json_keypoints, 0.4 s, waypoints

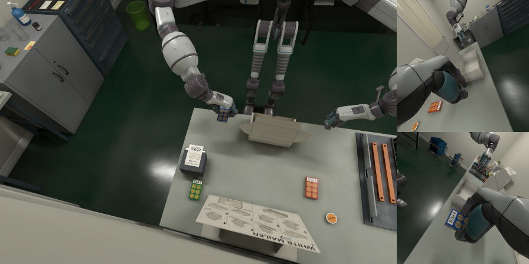R 669 -226 127, -1 2 -100, -1 100 2, 50, tips 21 21 153, 30 90 155, 6 92 154. L 667 295 144, 5 -20 -98, -23 95 -21, 8, tips 21 -44 154, 30 -73 155, 6 -72 154. Base. Camera 1284 -102 1094, -43 -21 -88, -24 96 -12
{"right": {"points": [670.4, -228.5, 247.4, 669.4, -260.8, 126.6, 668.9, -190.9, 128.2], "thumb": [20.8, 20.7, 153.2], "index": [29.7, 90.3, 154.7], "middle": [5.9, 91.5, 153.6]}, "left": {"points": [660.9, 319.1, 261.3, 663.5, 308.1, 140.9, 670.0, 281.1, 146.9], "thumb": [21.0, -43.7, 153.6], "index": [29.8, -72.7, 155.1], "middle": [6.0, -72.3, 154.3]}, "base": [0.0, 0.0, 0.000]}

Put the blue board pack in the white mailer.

{"right": {"points": [676.3, -63.9, 245.4, 671.9, -88.7, 124.9, 679.0, -33.6, 126.1], "thumb": [22.8, 39.3, 150.3], "index": [29.2, 75.5, 151.7], "middle": [6.0, 88.0, 152.8]}, "left": {"points": [661.6, 319.4, 260.7, 664.2, 308.3, 140.4, 670.6, 281.8, 146.2], "thumb": [20.9, -43.8, 153.6], "index": [29.8, -73.0, 154.7], "middle": [6.0, -71.7, 154.8]}, "base": [-0.1, 0.0, 0.000]}
